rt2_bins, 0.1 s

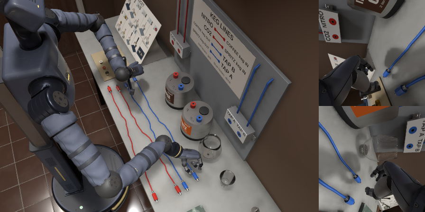R 568 -401 951, 13 -63 -77, 98 20 0, 21, tips 15 22 124, 15 71 126, 6 43 74, -10 40 66, -22 39 60. L 433 247 953, -13 63 -77, -98 -20 0, 21, tips 15 -22 124, 15 -71 126, 6 -43 74, -10 -40 66, -22 -39 60. Base. Camera 277 -844 2180, 15 55 -82, 96 -27 0

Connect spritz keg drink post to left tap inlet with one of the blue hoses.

0 128 128 121 128 128 128 227 128 128 128 128 128 128 128 128 127 128 128 127 128 128 128 128 128 121 128 128 128 230 128 128 128 128 128 128 128 128 128 128 128 128 128 128 128 128 128 128
